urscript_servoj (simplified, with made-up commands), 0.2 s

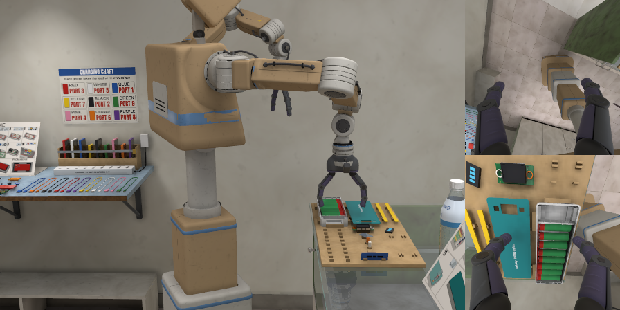R joints 91 52 -114 111 -68 -7 -8, 331 -345 66, 0 1 -100, -91 42 1, 105, tips 0 -61 146, 0 60 147. L joints 131 21 -127 102 -62 32 -103, 396 218 267, 0 0 -100, 0 -100 0, 126, tips 0 75 146, 0 -74 147. Torso joints 744. Base. Camera -525 -1775 580, 33 92 -22, 94 -35 -3
right: servoj([1.5873, 0.9121, -1.9852, 1.9325, -1.1851, -0.1266, -0.1469])
right: rq_move(43)
right: set_thumb([0.000, -0.061, 0.146])
right: set_index([0.000, 0.060, 0.147])
left: servoj([2.2805, 0.3673, -2.2198, 1.7888, -1.0825, 0.5625, -1.7979])
left: rq_move(0)
left: set_thumb([0.000, 0.075, 0.146])
left: set_index([0.000, -0.074, 0.147])
set_torso([0.744])
set_base([0.000, 0.000, 0.0000])

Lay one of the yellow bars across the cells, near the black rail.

right: servoj([1.5811, 0.8668, -1.9765, 1.8266, -1.1782, -0.0878, -0.2005])
right: rq_move(73)
right: set_thumb([0.000, -0.056, 0.146])
right: set_index([0.000, 0.049, 0.147])
left: servoj([2.2810, 0.3680, -2.2191, 1.7906, -1.0826, 0.5624, -1.7968])
set_base([0.000, 0.000, 0.0005])
